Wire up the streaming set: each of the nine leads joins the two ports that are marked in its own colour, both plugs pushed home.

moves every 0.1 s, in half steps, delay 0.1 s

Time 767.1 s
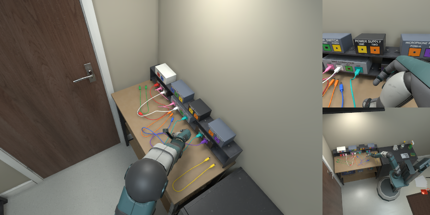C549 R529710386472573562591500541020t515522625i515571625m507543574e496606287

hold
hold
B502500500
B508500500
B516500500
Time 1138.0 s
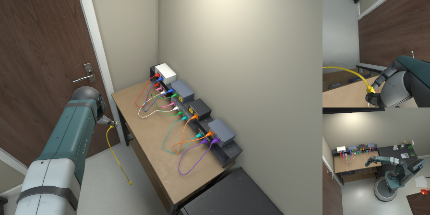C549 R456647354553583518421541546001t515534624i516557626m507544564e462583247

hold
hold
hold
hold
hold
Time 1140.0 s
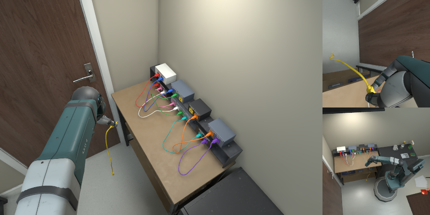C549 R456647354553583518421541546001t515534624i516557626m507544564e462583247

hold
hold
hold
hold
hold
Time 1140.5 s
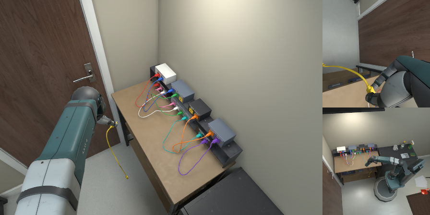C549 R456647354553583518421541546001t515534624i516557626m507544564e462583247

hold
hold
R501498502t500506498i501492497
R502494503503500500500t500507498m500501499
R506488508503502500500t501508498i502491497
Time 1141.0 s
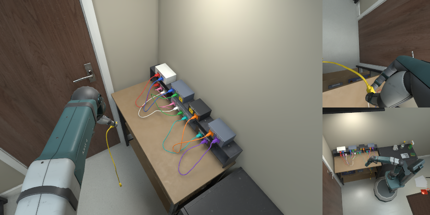C549 R456647355553583518421541547001t515534624i516557625m507545564e462583247

R508482511503504500500
R512478516506504501500
R514472519507504500500i501491497
R518464521508506501500
R522460526510506500500
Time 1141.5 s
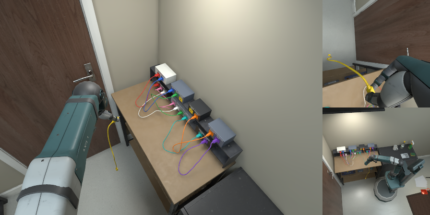C549 R459641359553582520423538551001t516535624i516557625m507545563e461583249

R524454532510506500500
R528450537513508500500
R534448542514510502500
R541446544516510501500
R546446548517510500500t500510497i502489496
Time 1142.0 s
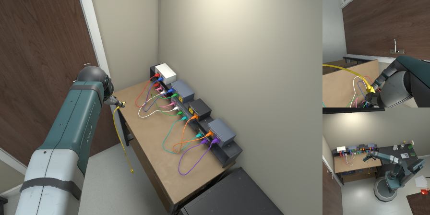C549 R466628369554580525427531561001t516535624i516557625m507545563e461583253

R552446553517512500500t500512496i502487495
R557448557517512500500t501513496i503485495
R561452562519512498500t502515495i503484494
R567458563519514498500t502517494i503482493
R568464561519514498500t502518494i502481492
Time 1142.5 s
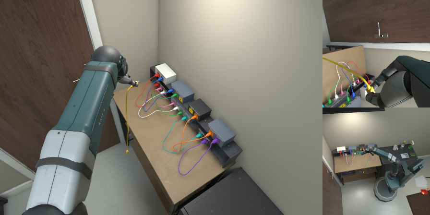C549 R480614385558576531434520573001t515535624i518557626m507545563e463584265

R571470562519512498500
R575474564518512497500
R577482567518512497500
R580490567518512497500
R583494565518512497500
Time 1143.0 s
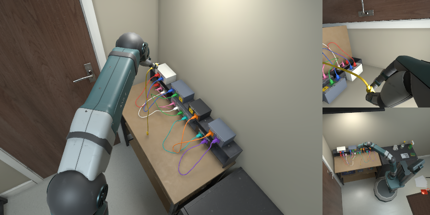C549 R500607403563570535444509583000t515535624i518556626m507545563e468589280

R583498565519512496500
R579502563518512497500
R574504559516510498500
R563508551513508498500
R551512542512506496500
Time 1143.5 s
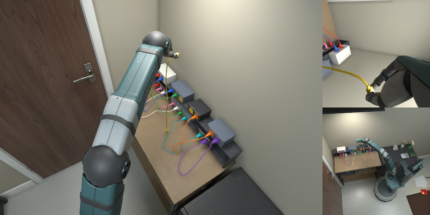C549 R521607420568563538454497589000t515535624i518556626m507545563e476598296

R537516530510504497500
R527518522509504498500t503518494
R514520515507502500500t503515495i501484494
R500524507t502509497i500490496
R486528495t502507498i500492497
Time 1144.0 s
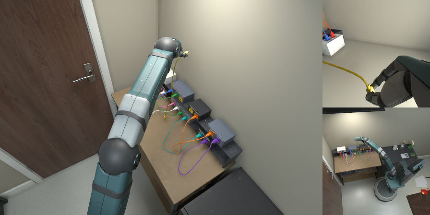C549 R529612427570560540457491590001t516535624i516557626m507545563e479601299

R478530487500498500500
R466534478498496501500
R453538470497496502500
R442544463494494505500t501509497i502491497
R437550459494494505500t501511497i502489496
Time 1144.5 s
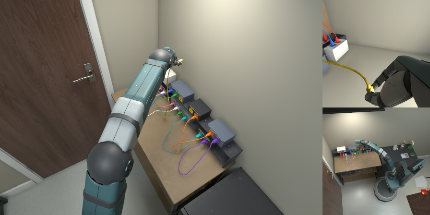C549 R520621422568561542454491588001t517535624i516557625m507545563e473594290

R433558457491492504500t501513496i502487495
R433562457491492504500t501515495i502485494
R435566463491492504500t501517494i503483493
R439570468491492504500t501518493i503482492
R445572476491492504500
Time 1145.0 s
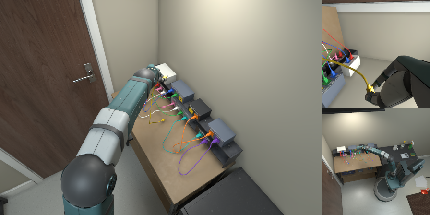C549 R501640410562566542447496585001t517535624i516556625m507545563e468588279

R448574484491494504500
R456574495491494504500
R462576503492494503500
R471578512492496503500t500512496i502487495
R482578519494498505500t500507498i502492497
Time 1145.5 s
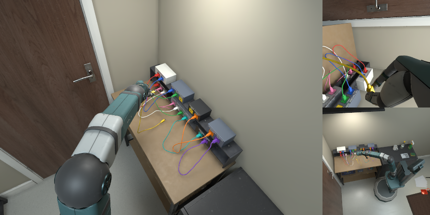C549 R491659408558571540443500582000t517535624i516557625m507545563e466590284

R495578526494500505500
R506576531495502504500
R515574534496504505500
R523570538498506504500
R534562542498508504500
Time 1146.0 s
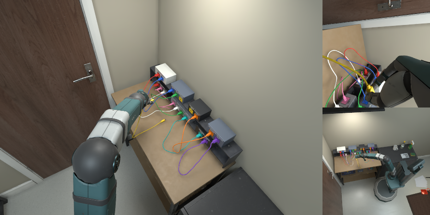C549 R492682417556575534445502584001t516535624i517557625m507545563e469599299

R541556544498508504500
R546550545498508504500t500509497i501491497
R550544543500508503500t500511496i501489496
R553538541500510503500t500513496i501487496
R552532536500510503500t501515495i502485494
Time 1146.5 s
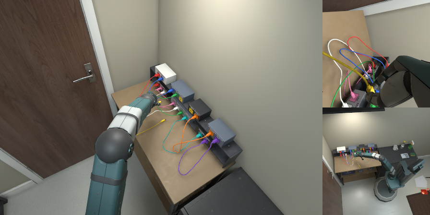C549 R504694427556578529452503588001t516535624i516557625m507545563e475612312

R550528530501508502500t501516494i503483493
R551522525501508502500t502518494i504481492
R547518520501508502500
R543514518501506502500t501512496i501487495
R536510515500504500500t502509497i496488495
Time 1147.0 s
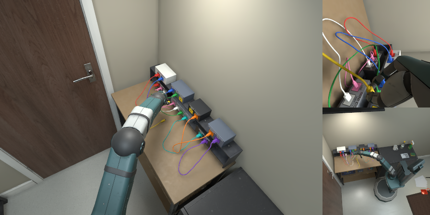C549 R517701435556579524459502591000t514537624i523556626m507545563e481623319

R531508514500504500500t504506498i495491496
R524506509t505507498i499492497
R518504507502502499500t504509498
R512502506t502509498i501493498
hold
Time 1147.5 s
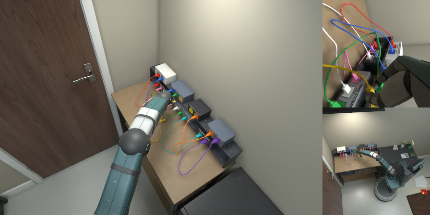C549 R524703438557579522462502592002t517534624i516556625m507545563e484628322

R503500500
hold
hold
Rt499508497i501491497
hold
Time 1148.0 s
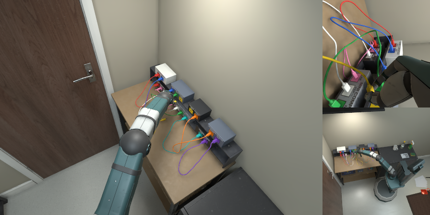C549 R525703438557579522462501592001t517535624i516557626m507545563e484628322

hold
hold
hold
hold
hold
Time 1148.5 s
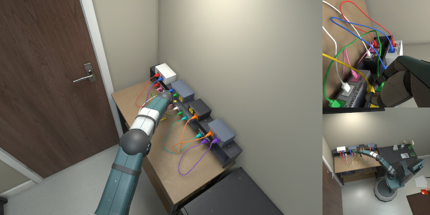C549 R524703438557579523462501592001t516535624i516557626m507545563e484628322

hold
hold
hold
hold
hold
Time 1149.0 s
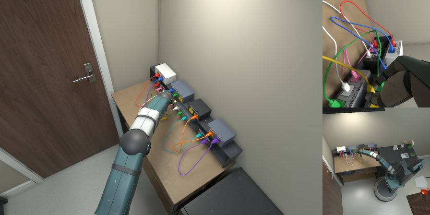C549 R524703438557579523462501592001t516535624i516557626m507545563e484628322

hold
hold
hold
hold
hold
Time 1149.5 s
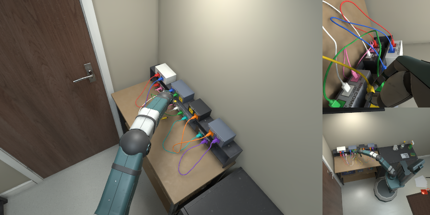C549 R524703438557579523462501592001t516535624i516557626m507545563e484628322

hold
hold
hold
hold
hold
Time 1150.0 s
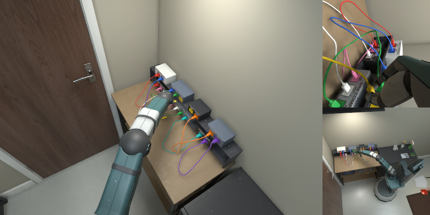C549 R524703438557579523462501592001t516535624i516557626m507545563e484628322

hold
hold
hold
hold
hold
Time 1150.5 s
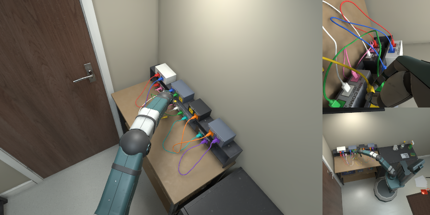C549 R524703438557579523462501592001t516535624i516557626m507545563e484628322

hold
hold
hold
hold
hold
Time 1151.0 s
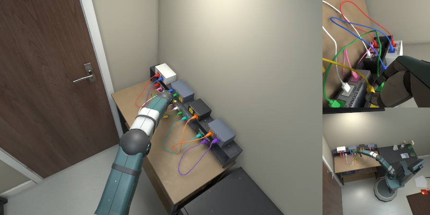C549 R524703438557579523462501592001t516535624i516557626m507545563e484628322

hold
hold
hold
hold
hold
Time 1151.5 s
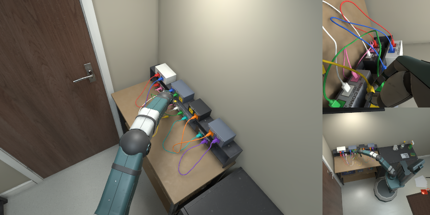C549 R524703438557579523462501592001t516535624i516557626m507545563e484628322

hold
hold
R497496480496498498500
R497494455489494496500
R507492435480488490500i502490497
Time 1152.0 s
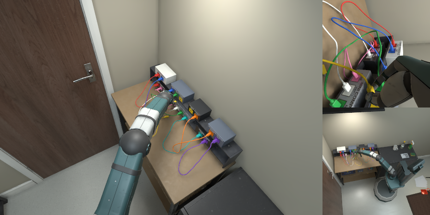C549 R524702435558579522461504592001t516535624i516557626m507545563e483624319

R521496427470484487500
R537500432466482488500t500510497i502488496
R547502443467484490500t501513496i502486495
R550504460474488492500t501515495i502485494
R549504476481492494500t501517494i503483493
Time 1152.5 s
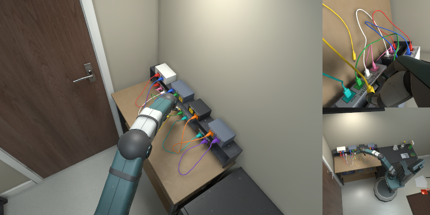C549 R532702418564576510450531581001t516535624i516557626m507545563e487619315

R542504489488496497500t501514495i503485494
R533504498t501508498i502491497
R518502501i501492497
hold
R502500499500500500500
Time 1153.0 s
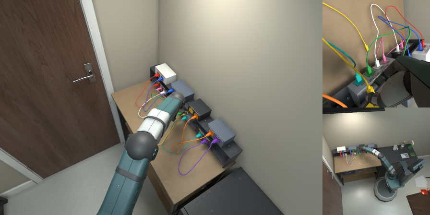C549 R540703416566575506449538577001t515535624i516557625m507545563e490623316

hold
R500500500
hold
R501500502501502502500
R506500505501506502500
R509500506502508503500
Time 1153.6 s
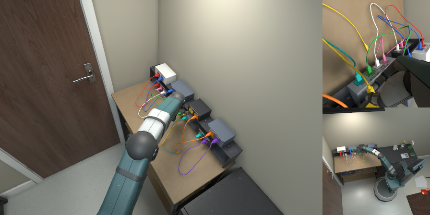C549 R541703417565576505450538578001t515535624i516557625m507545563e490623316

R511498504502508503500
R511498504502506503500
R509500506
R506502505500500500500
R506500505
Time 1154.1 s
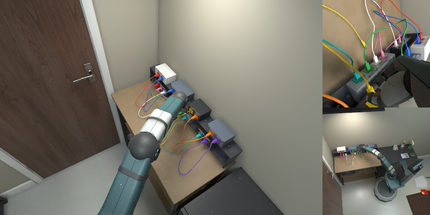C549 R543703418564577504453536581001t515535624i516557625m507545563e491626317

R508498504
R508500504
R509500506498500501500t500509497i501491497
Rt500511496i502489496
Rt500513495i502487495
